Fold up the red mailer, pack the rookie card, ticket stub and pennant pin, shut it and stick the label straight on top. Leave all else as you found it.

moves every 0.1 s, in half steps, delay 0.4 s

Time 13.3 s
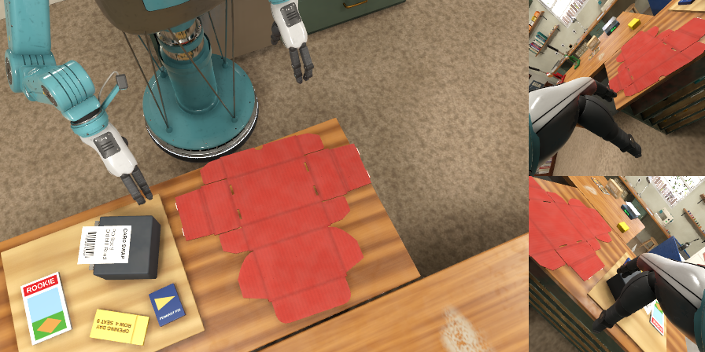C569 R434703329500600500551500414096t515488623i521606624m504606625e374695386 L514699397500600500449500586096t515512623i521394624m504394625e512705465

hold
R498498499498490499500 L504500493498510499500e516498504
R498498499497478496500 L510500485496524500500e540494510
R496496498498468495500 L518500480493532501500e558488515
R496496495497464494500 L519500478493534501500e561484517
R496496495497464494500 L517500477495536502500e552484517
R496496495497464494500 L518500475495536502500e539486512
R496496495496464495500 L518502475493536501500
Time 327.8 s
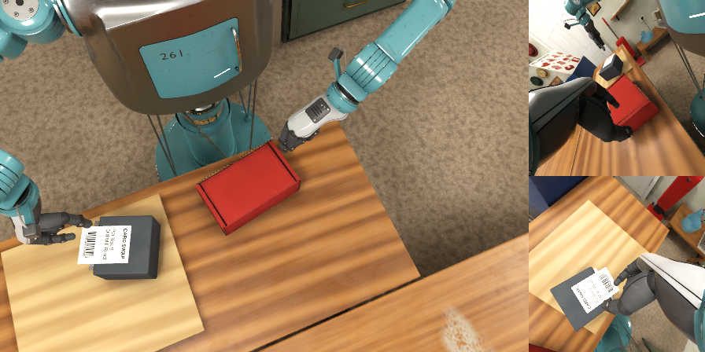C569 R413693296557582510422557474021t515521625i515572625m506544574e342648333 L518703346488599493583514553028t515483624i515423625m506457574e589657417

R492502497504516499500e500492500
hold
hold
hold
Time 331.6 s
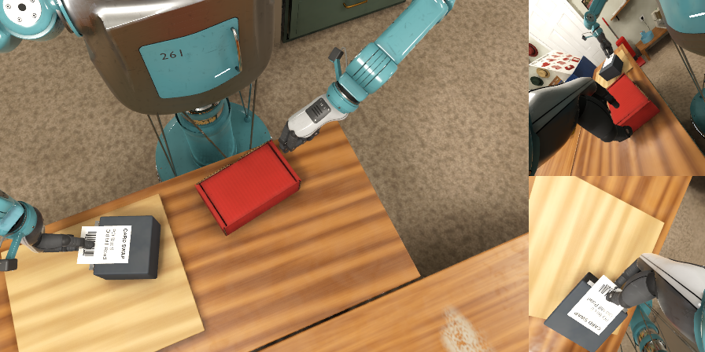C569 R411712293577564501436577499000t515537625i517553625m506544571e337646341 L519703346488599493583514553028t515483624i515423625m506457574e589656417

R500496500t501509497m500500497
R500486500
R503472499
R504462499
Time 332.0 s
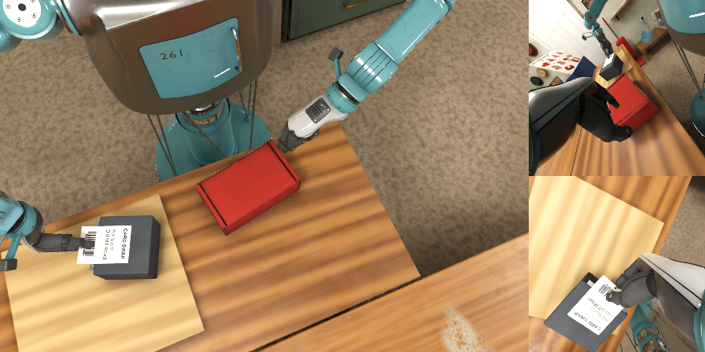C569 R411712293577564501436577499000t515536625i517552625m506544567e337646341 L519703346488599493583514553028t515483624i515423625m506457574e589656417

R506454500i500496498m500501499
R509448499
R511438500
R513432500
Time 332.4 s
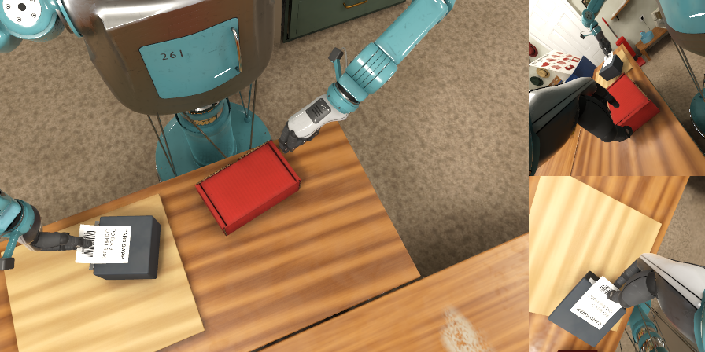C569 R411706293577564501436577499000t516540624i517552625m506544565e337645341 L519703346488599493583514553028t515483624i515423625m506457574e589656417

R511430500
R509430499
R504446499
R502472501
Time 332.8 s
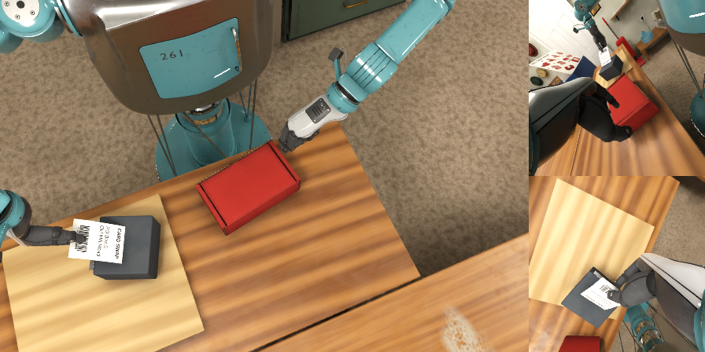C569 R413694294576565500435576499000t515540623i517552625m506545564e338644340 L519703346488599493583514553028t515483624i515423625m506457574e589656417

R500494500
hold
hold
R520500505500484500500 Lt500498500i500503500
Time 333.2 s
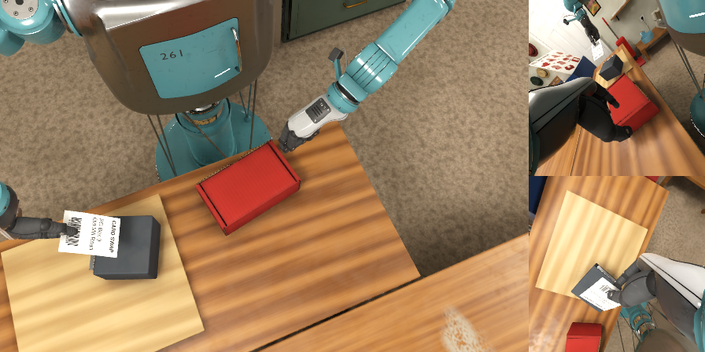C569 R414683294576565501435576500000t515540623i517552625m506545564e339643338 L519703346488599493583514553028t515483624i515423625m506457574e589656417

R539500509500470500500 Lt500492500i500509500
R549500511500464500500 Lt500489500i500512500
R549502511500462500500 Lt500490500i501513500
R548502513500462500500e534514459 Lt500490501i500506500
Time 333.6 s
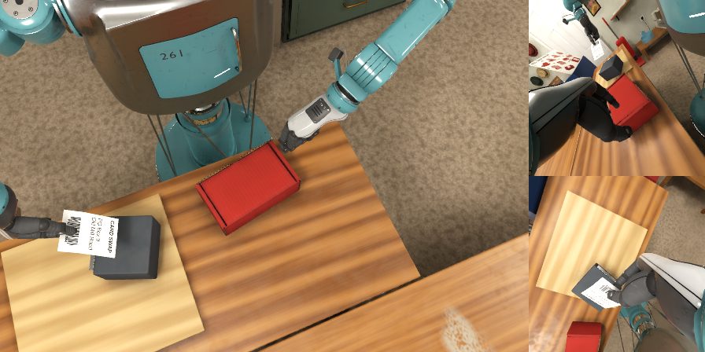C569 R416683294576564504436576497000t515540623i517552625m506545564e339644337 L518703346488599493583514553028t515483624i515423625m506457574e589656417

R550502513500464500500 Lt500498501i500503500
R551500512499464497500 Lt500498499i500506498m500500499
R550502513500462500500 Lt500498500i500503500m500499500
R552504514500462500500 Lt500496499i500503499
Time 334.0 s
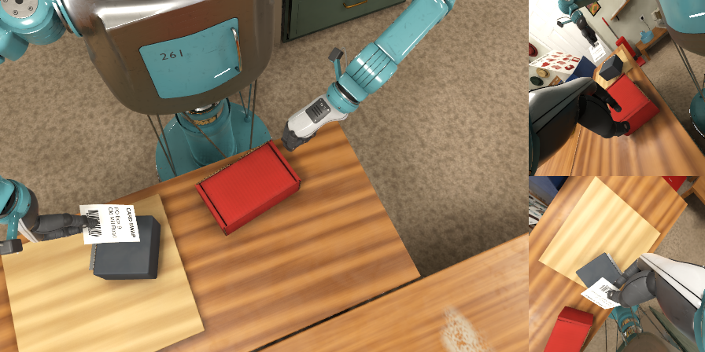C569 R427683298572565526439576478000t515540623i517552625m506545564e346648328 L519703346488599493583514553008t515470625i515437626m506457574e589656417

R554504515500464500500 Lt500491498i501505498m500500498
R554506515500464500500 Lt500499500i500499500m500501500
R554506515500464500500 Lt500499500i500501500
R553506517500464500500 Lt500496499i500504499m500500498
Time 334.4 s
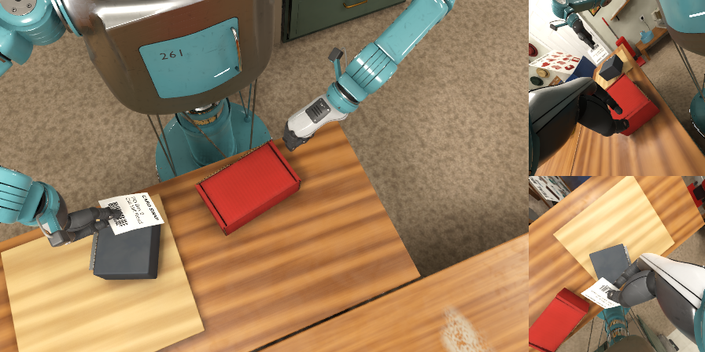C569 R436684301563564543447577464000t515540623i517552625m506545564e356652320 L519703346488599493583514553005t515468624i516440625m506456574e589656417

R555508517500462500500 Lt501491497i502510497m500500497
R555510517498462499500 Lt500503501i500496501m500500501
R557510518499462497500e556496473 Lm500500502
R555512519500462500500e555486475 Lt499506502i498493502
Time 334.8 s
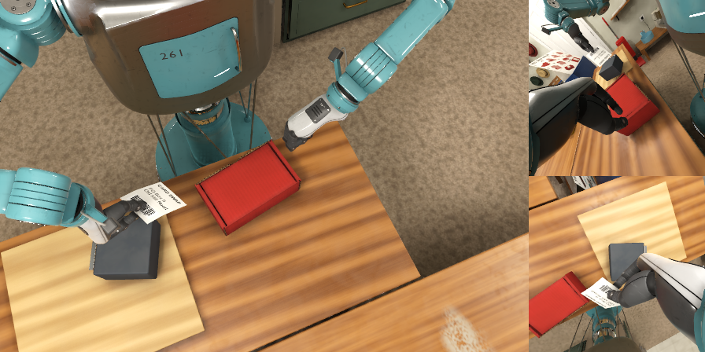C569 R447685305550564558458577451000t515540623i517552625m506545564e367655313 L519703346488599493583514553000t515464624i516443624m506457573e589656417

R555512519500462500500e561492477
R555512519500462500500e566502481 Lm500500501
R554512521500462500500e565494483
R554514521500462500500e562484486 L496500505496500505500
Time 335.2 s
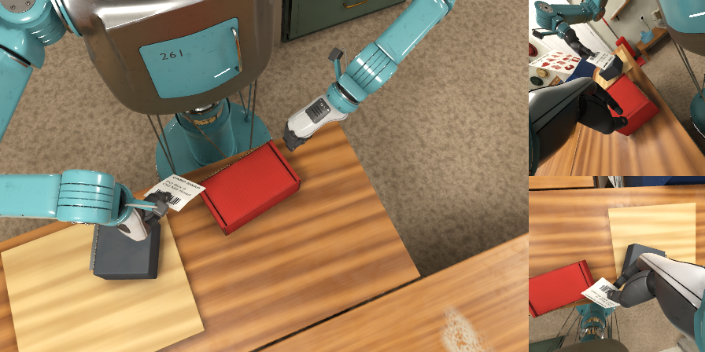C569 R458687310532564570473577441000t515540623i517552625m506545564e380655307 L519703346488599493583514553003t515466624i516440625m506457574e589656417

R554514521500462500500e565490489 L490500509495500509500
R552514520499462497500e568500494 L490500511494498511500
R550514520499462497500e566502498 L488502511493498513500
R548514521500462500500 L488502511492500512500
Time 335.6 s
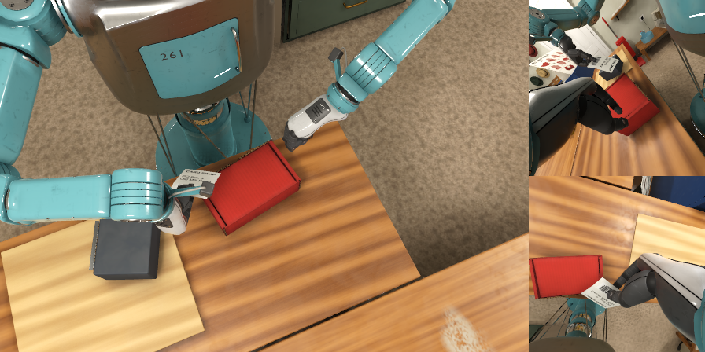C569 R468690315511564576491577436000t515540623i517552625m506545564e394653304 L518703347487599492583516553003t515467624i516440625m506457575e589656418

R548514521500464500500 L489502513492500512500
R546514520500464500500 L490502511493500513500
R544514520498464499500e561490507 L488502511493498513500
R540512518498466499500e557478507 L488500511492498512500
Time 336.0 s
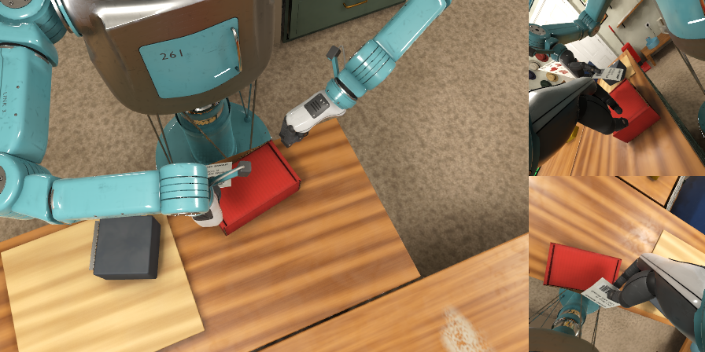C569 R478693319489564576509577436000t515540623i517552625m506545564e408653303 L515703349479597486581525553003t515467624i516440625m506457575e589656422

R536510517500466500500e554482510 L490500511492500512500
R533510516500468500500 L489502513493500513500
R529510514500472500500 L490502511494498511500
R518506509499484497500
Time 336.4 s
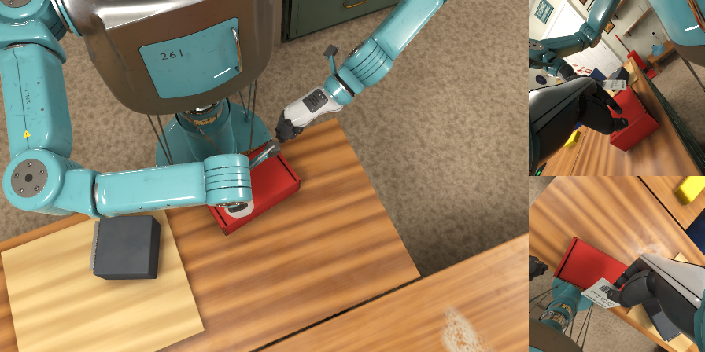C569 R487696324468564569527577442000t515540623i517552625m506545564e421651305 L512703351470593480578536552003t515467624i516440625m506457575e589656427

hold
L498500499
hold
hold
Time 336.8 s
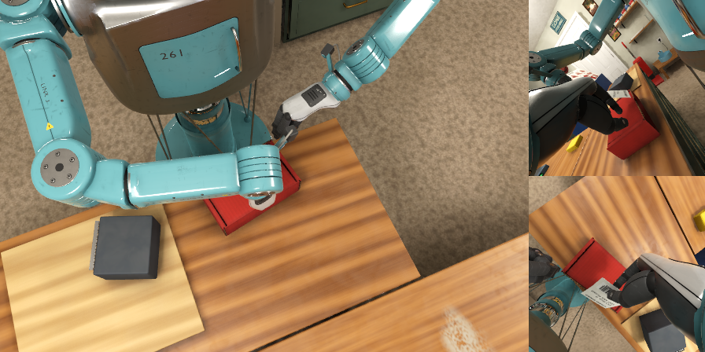C569 R492697326457564563536577447000t515540623i517552625m506545564e430651308 L511704353465591476575542551003t515467624i516440625m506457575e589656430

hold
R501518496500502500500 L491504497
R503536491501506503500 L482506491
R507540486 L476506489
R510532484500502500500 L476506489
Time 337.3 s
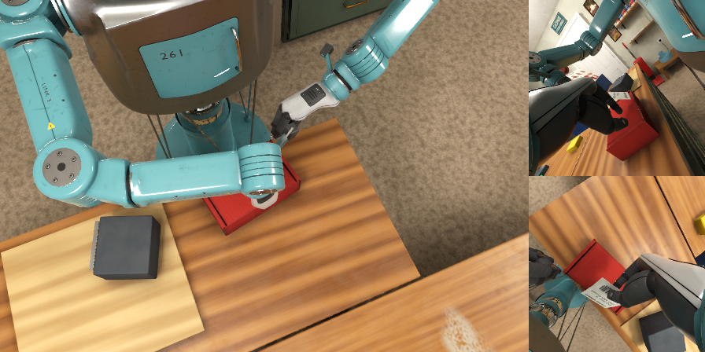C569 R492698326458565563537576446000t515540623i517552625m506545564e430651308 L510704353465591476575542551003t515467624i516440625m506457575e589656430

R512528485 L475508491
R510528484 L475508491
R509530486 L475508491
R508530490 L477506492
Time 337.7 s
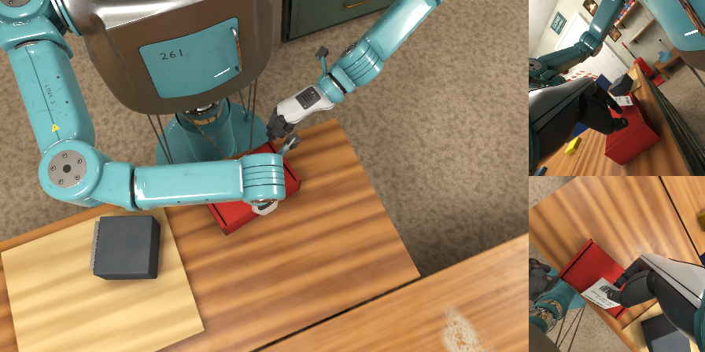C569 R493704324458564565534577446000t515540623i517552625m506545564e431654309 L507705351465591477575542551003t515467624i516440625m506457575e588660425

R505526493 L477506492
R502522494 L477506492e495514477
R501514496 L485504495
Rt502504499i501495498
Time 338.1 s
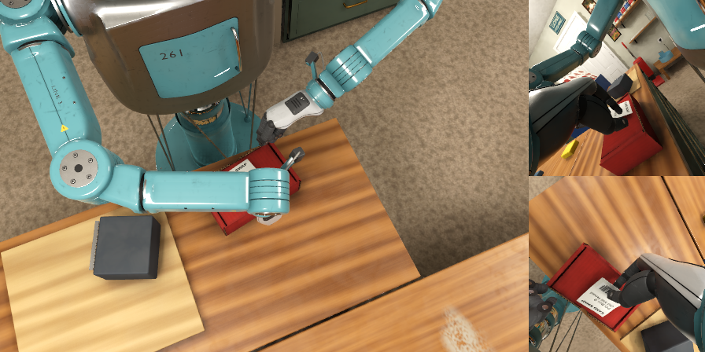C569 R495710321459564565534577446000t515540623i517552625m506545564e434657310 L501706349465591477575542551003t515467624i516440625m506457575e587664420

hold
hold
L478508479
R498500499500502500500 L457514459
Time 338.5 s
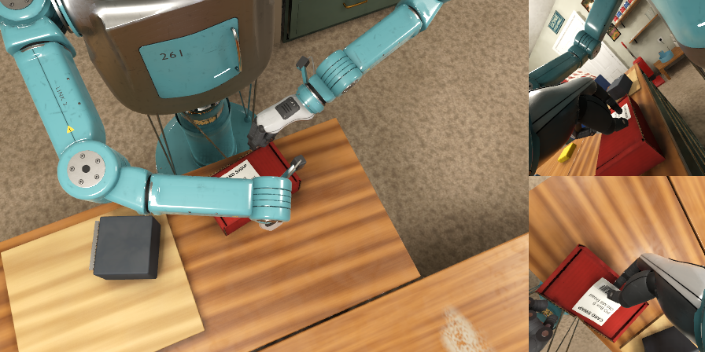C569 R495714320459564565535577446000t515540623i517552625m506545564e434658311 L498707347465591477575542551003t515467624i516440625m506457575e587666417

R499500497 L446516449
R499500497500502500500 L451518453
L468520472
L489522490
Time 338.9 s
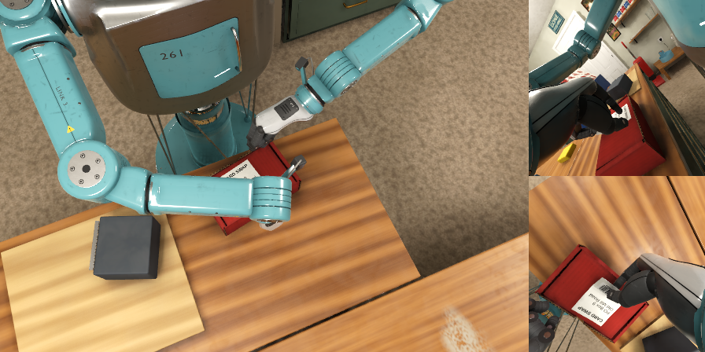C569 R496714320459564564535577446000t516540624i517552625m506545564e434658311 L495708345465591477575542551003t515467624i516440625m506457575e584671411

L500522500
L502518501
L500512500
Lt500504501
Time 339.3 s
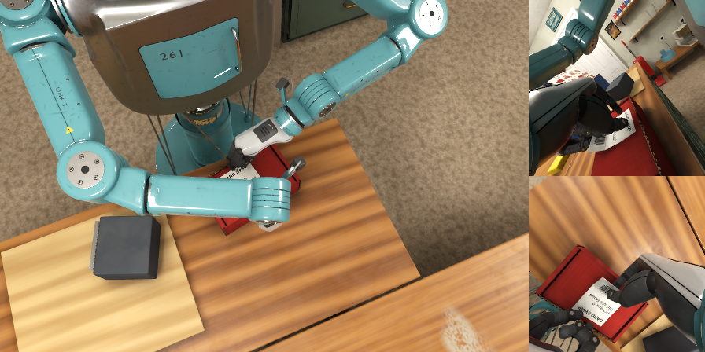C569 R495714320460564565534577445000t516540624i517552625m506545564e434658311 L487713337465591477575542551003t515467624i516440625m506457575e579678403

Lt500506501
hold
Lt500508502
hold
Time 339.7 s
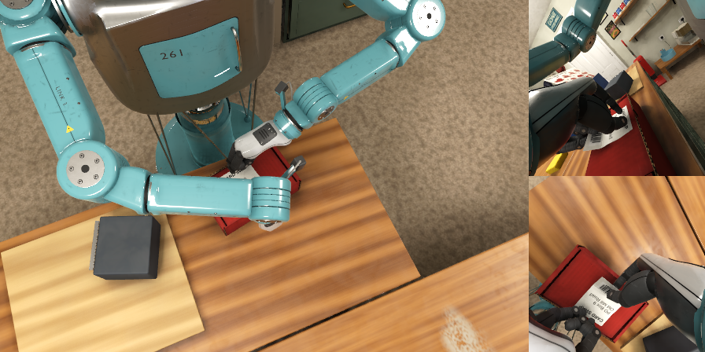C569 R495714320460564565534576445000t516540624i517552625m506545564e434658311 L487714337465591476575542551000t515463623i516440625m506457575e579678404

Lt500509502
R498498499t500502499i500498499 Lt500509503
Rt499500500i500500501 Lt500510503
R500496500t500499500i500501500 Lt500511503
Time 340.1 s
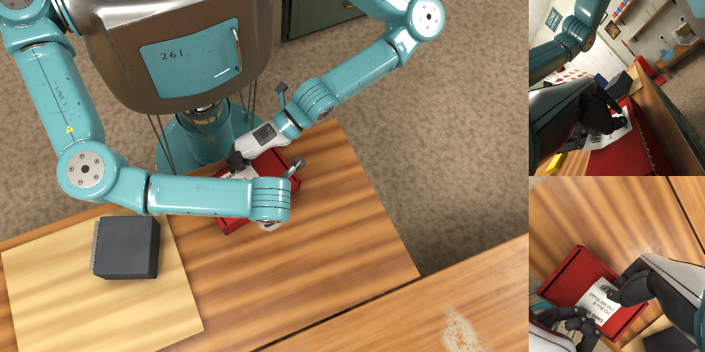C569 R495714320460564565534577445000t516540624i517552625m506545564e434658311 L487714337465591476575542551000t515463623i516440625m506457575e579678404

R501496498t500498500i500502500
R501494498t501497500i500502499 Lt499512502
R501494498i500502499
R501494498t500492500i499509499m500500502 Lt499513502
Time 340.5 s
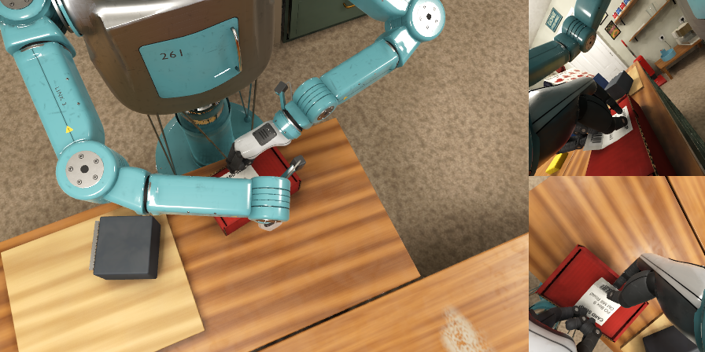C569 R495713320460564565534577445000t516539624i517553625m506545564e434658311 L487714337465590476575543550000t515464624i516440625m506457575e579678404

R501494496i498510500m500497504 Lt500513503
R502492494t499494501i498510500m500498505 Lt500514503
Rm500500503 L502512501
R500496494i499505500m500500503
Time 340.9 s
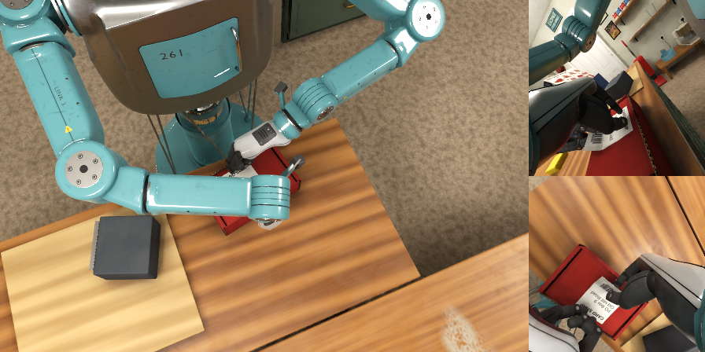C569 R495713321459564565534577445001t516536624i516558625m506545565e434658311 L487714337465590476575543550001t515465623i516440625m506457575e579678403

Rt500499500 Lt500514503
Rm500500502
Rm500500502 Lt500515503
Ri499502501m500500502
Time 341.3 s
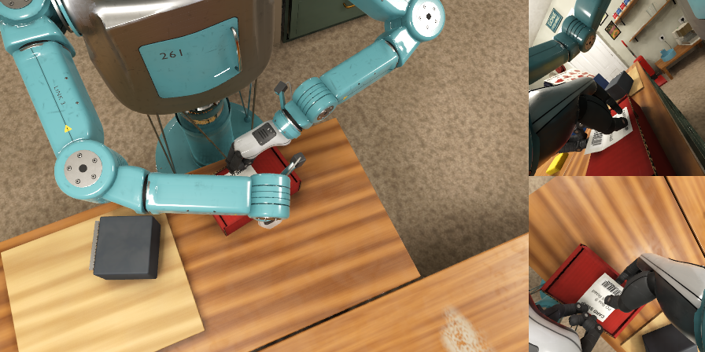C569 R495712321459564565534577446010t515530625i515566625m506543569e434657310 L487714337465590476575543550002t515465624i516440625m506457575e579678403

R502500494i499501501m500500502
R506498489m500501502 Lt501516502
R510498482i499500501
R512496477
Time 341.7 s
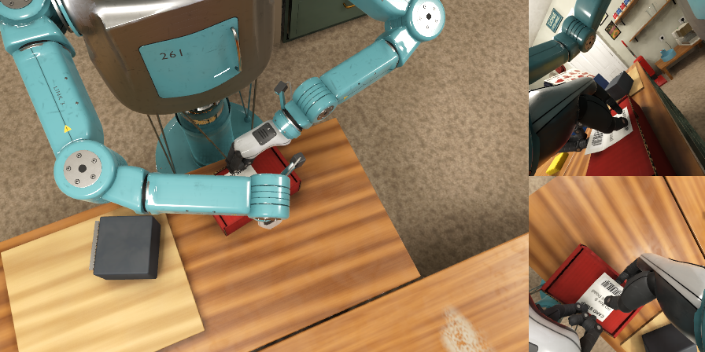C569 R495711320459564565534577445011t515529624i515567625m506543572e434657310 L487714337465590476575543550002t515465625i516440625m506457575e579678403

R512496479i500499500
R503494484i501497499
R496490486 Lt500516502
R491488488498494493500
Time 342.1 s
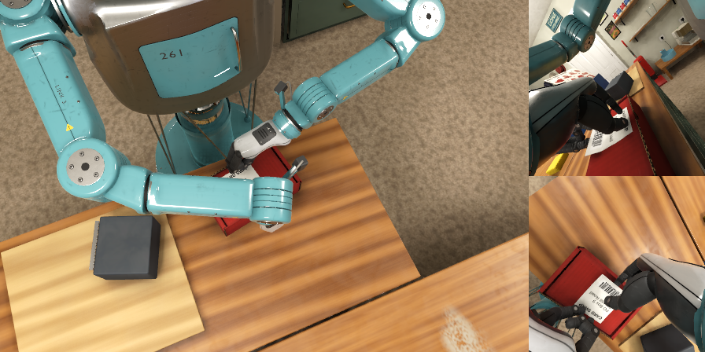C569 R497711317460564565534577445011t515529624i514568626m506543574e436656311 L487714336465590476575543550003t515466624i516440625m506457575e579678403

R489488490495488485500
R484488490493480478500e454492480
R484488490492474476500
R482488490492472474500
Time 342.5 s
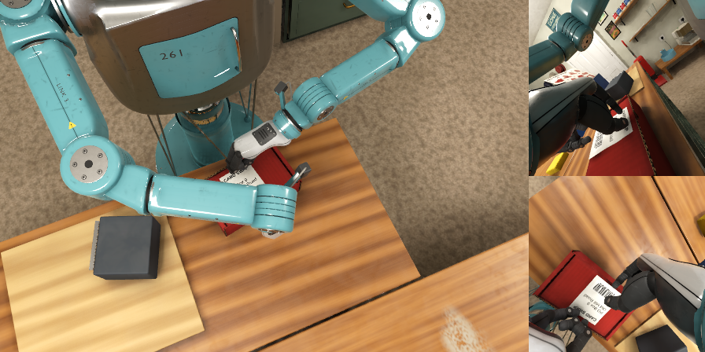C569 R496709314460566563538575446010t515529624i516565625m506543574e435655311 L487714336465590476575543550003t515467624i516440625m506457575e579678403

R482490491493474472500
R479490493493474472500
R479492495490474473500
R478494496490472473500 Lt500516503
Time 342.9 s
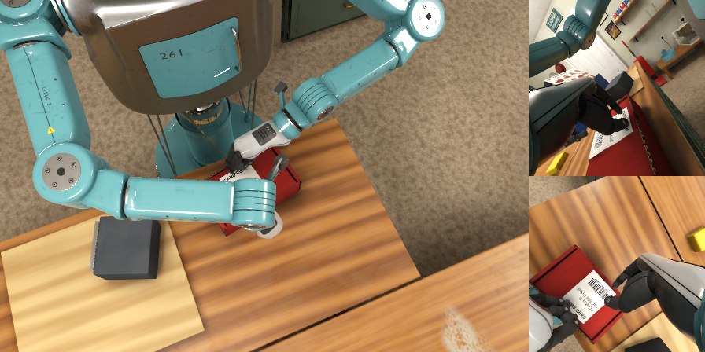C569 R493707312462575553557565450010t515529624i516565625m506543574e425654307 L487714336465590476575543550004t515467624i516440625m506457575e579678403

R475498498492472474500
R475502500492472474500
R474504501493474472500
R475506504493474472500
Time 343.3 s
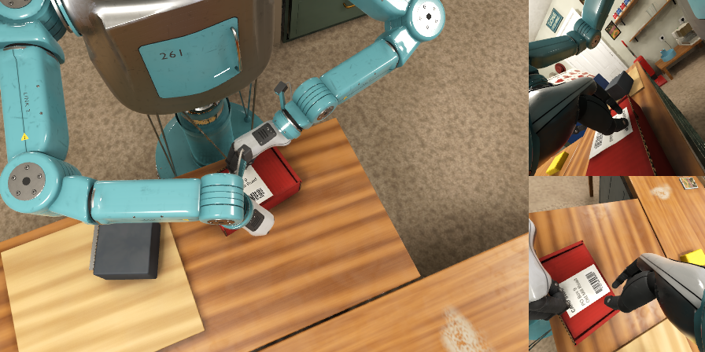C569 R488705310470587540580546461010t515529624i516565625m506543574e413656304 L487714336464590476575543550004t515467624i516440625m506457575e579678403

R475506504491472471500
R477510505490472473500
R477512505492472474500
R479510505492472474500
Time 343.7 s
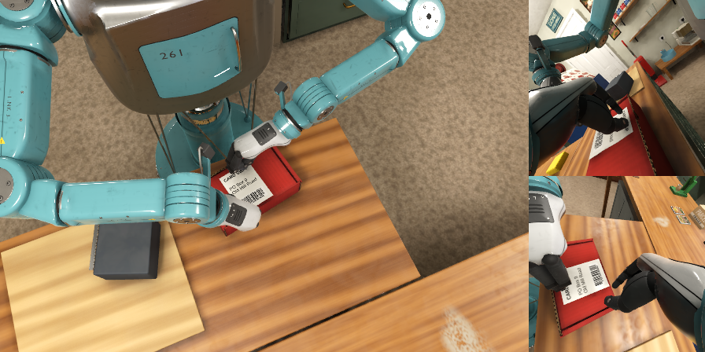C569 R484706310480593531592529474010t515529624i516565625m506543574e399660305 L487714336464590476575543550004t515467625i516440625m506457575e579678403

R479510505491474471500e447514517
R479512505491474471500
R479514505492472474500
R482512504492472474500
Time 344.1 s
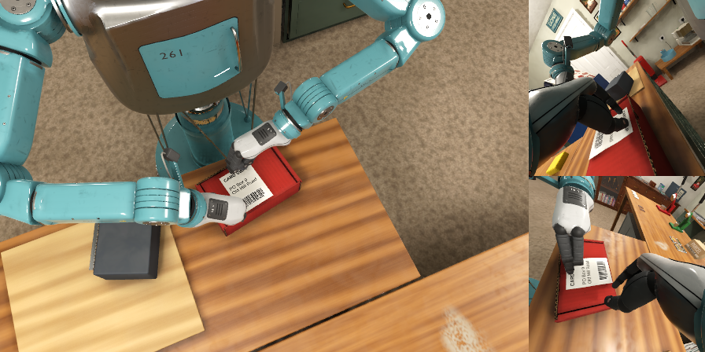C569 R480708311493597522599508493010t515529624i516565625m506543574e388665308 L487714336464590476575543550004t515467625i516440625m506457575e579678403

R483512505490472473500 Lt500515502
R483512505490474473500
R483512505492474474500
R486512504492474474500
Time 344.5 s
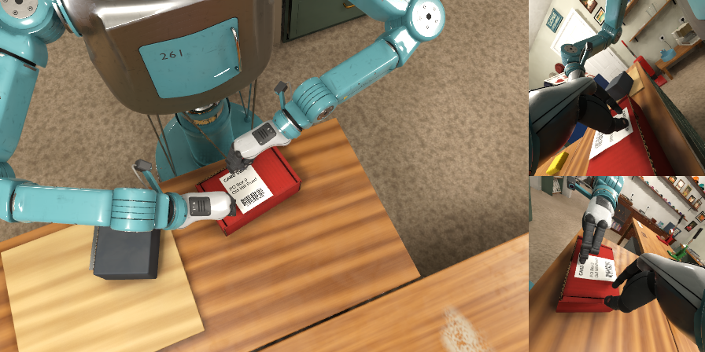C569 R476711312510598516598488513010t515529624i516565625m506543574e378668312 L487714336465590476575543550004t515467625i516440625m506457575e579678403

R489514502492476476500
R493518502495484485500
R496522501
R500524500
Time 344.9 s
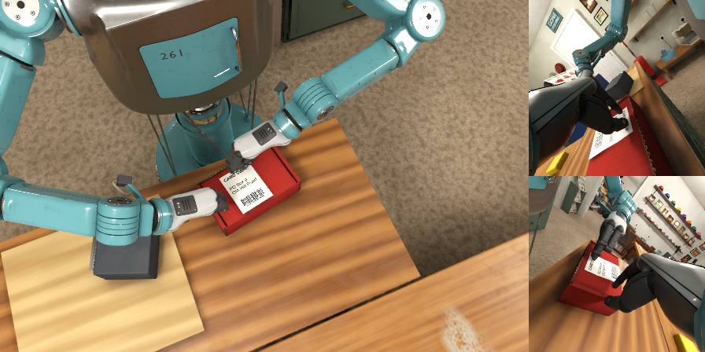C569 R473713313526596514590471532010t515529624i516565625m506543574e372673316 L487714336465590476575543550003t515467624i516440625m506457575e579678403

R501522498 L503514499
R500516500 L511514487
R500516500 L520512473
L528512463t497514501
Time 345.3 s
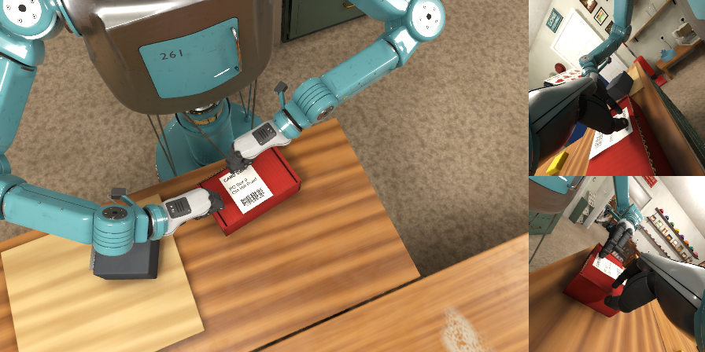C569 R473717313532594514585465539010t515529624i516564625m506543574e372676318 L487714336465590476575543550003t515467624i516440625m506457575e579678403

L529512459
Ri499500501 L529512459t492513501
L529512459t491513502
L530512457t489512502
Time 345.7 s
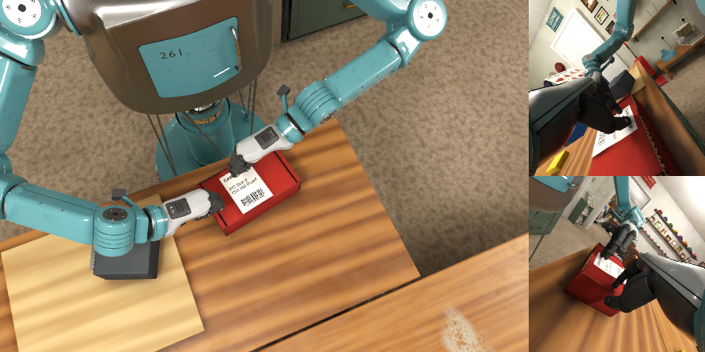C569 R473717313533593514585464539010t515529624i515565625m506544574e371676319 L489713333464590477575543551005t522468624i516440625m506457575e579675401

L525512458t488512502
L508512467t489511502
L488512473t489511502
Ri500502500 L476514477t490510501e483506471
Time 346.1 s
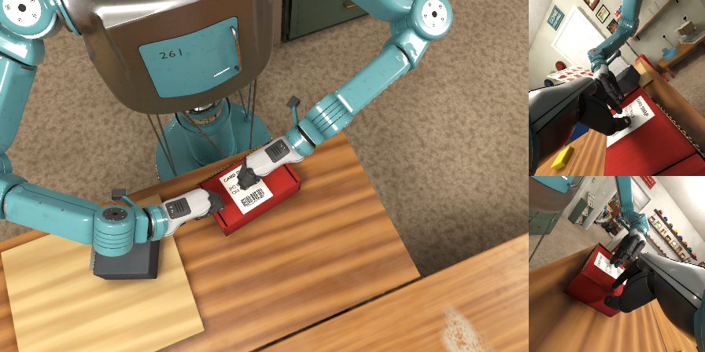C569 R473717313533593514585464539010t515529624i515564626m506544574e371676319 L494713325464591477575543551005t519468624i516440625m506457575e580672398

L472516482t492508501
L472518501t495507501
L473518522t497505501
L473520535
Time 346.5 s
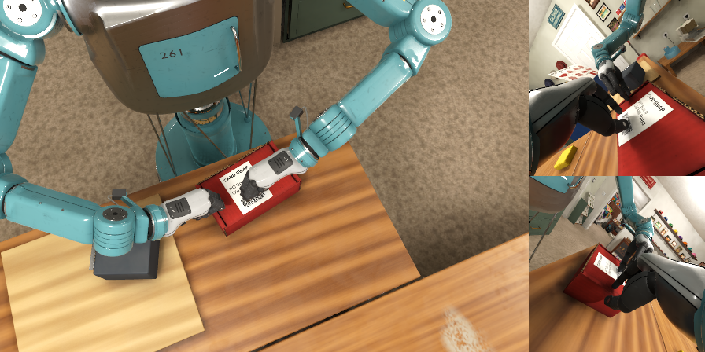C569 R473716313533593514585464539009t515529624i515564626m506544574e371676319 L493712320465591476575542551007t512470625i516440625m506457575e578672393

L473518541t507504502
L475516542t509505503
Ri499502501 L475514540t511506503
L475514540t511506503
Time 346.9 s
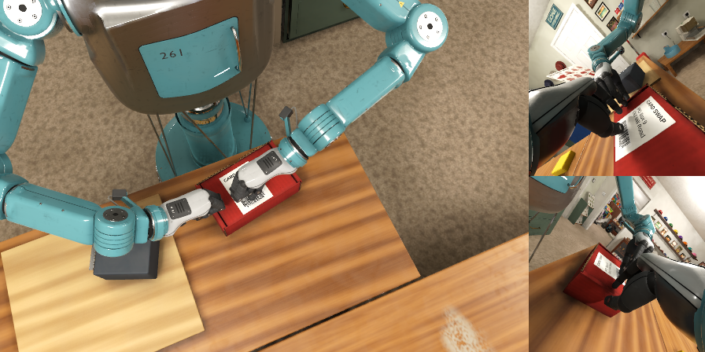C569 R473717313533593514585464539010t515529624i515564625m506544574e371676319 L488713322466591476575542550005t502469623i516440625m506457575e576674392

L476512538
L484508526t511508502
L493502513t510509502
L499498504
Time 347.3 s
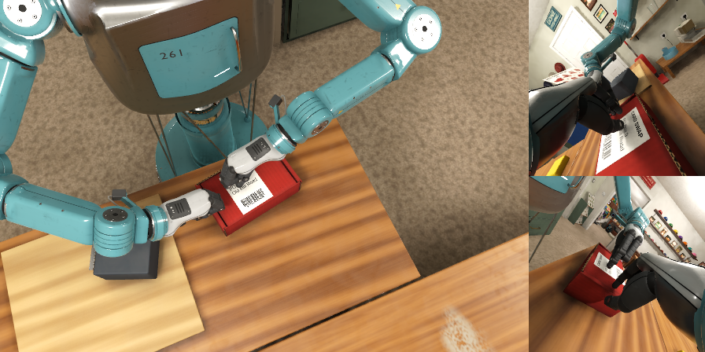C569 R473717313533593514585464539010t515529624i515564625m506544574e371676319 L483714330465591475575542550002t509465624i516440625m506457575e575679396

L503488503t505507501
R501512498 L516462514503498497500t502505500
R501506498 L533438526506494494500t497499499
R503502499i499502500 L555438536508492490500t495495499
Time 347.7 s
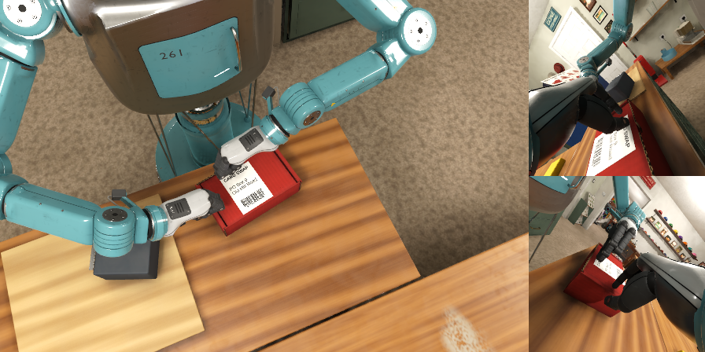C569 R473717313533593514585464539010t515529624i515564625m506544574e371676319 L480713333465591476575542551006t519469625i516440625m506457575e575681397

R500492500499500504500 L573452540508492490500t495494499
R485462499497498508500 L585466543508492490500
R466432494495496513500i500499500 L591478543508492490500
R445426487493494514500e469442491 L592486539508494490500t499499500
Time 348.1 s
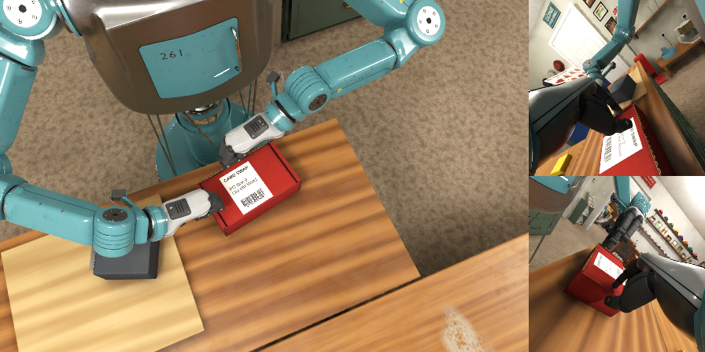C569 R473717313532594514585465539010t515529624i515566626m506544574e372676318 L487703339470593478575537555008t518471625i516440625m506457575e580674401

R431440480493494514500e462444499 L591492536510494491500
R428456477495494515500 L580494530510494491500
R434470477495494515500 L565496525508494490500
R461484484 L540498514505496493500
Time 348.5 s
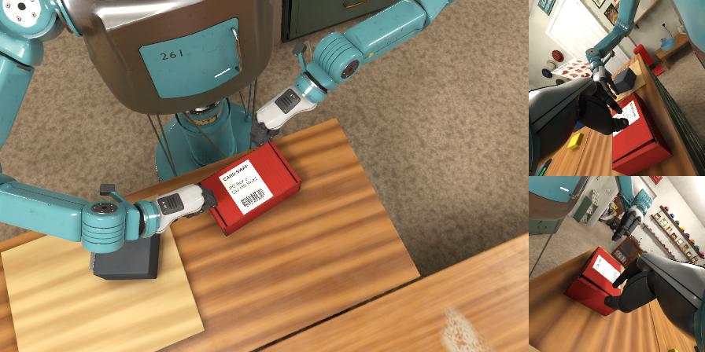C569 R464704311524597511587474543010t515529624i515565626m506544574e368668317 L508697349478596482574528561004t515467624i516440625m506457575e588660418

R486496493
R499500497
L500502500
hold
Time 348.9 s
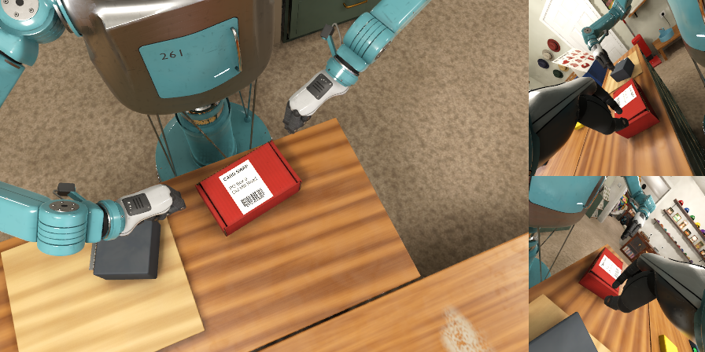C569 R453698307516598508587482546010t515529624i515565626m506544574e362661318 L519697354484598486573522565004t515467624i516440625m506457575e590651431

R500498500t500495500i500505500 L503502499t500506500i500494500
R498494499t500489500i500510500 L508500496t500511500i500488500
R497488497t500484500i500515500 L512500496t500516500i500484500
R497486497500498500500t500486500i500513500 L512500496t500518500i499482500
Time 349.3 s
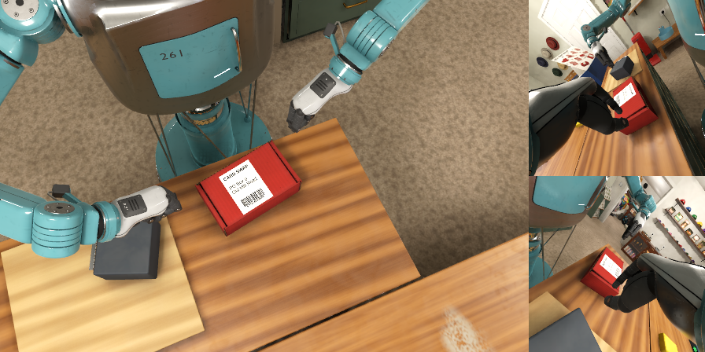C569 R453698307516598508587482546010t515529624i515565626m506544574e362661318 L519697354484598486573521565004t515467624i516440625m506457575e590651431

R496486499 L512502496
R496488499 L512502496
R496488499 L512500496i500498500
R497486497 L512500496
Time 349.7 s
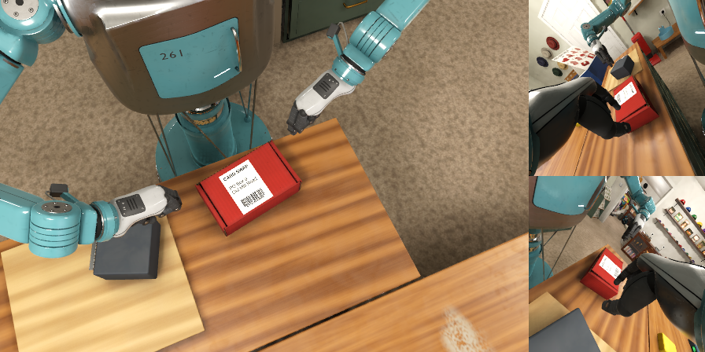C569 R452696306516598508587482547034t515513625i515581626m506544574e361660318 L522697353484598486573521565031t515485625i515421625m506457575e590650432

R497486497 L513500494
R496486499 L513500494
R496486499 L512500496
R496486499 L512500496
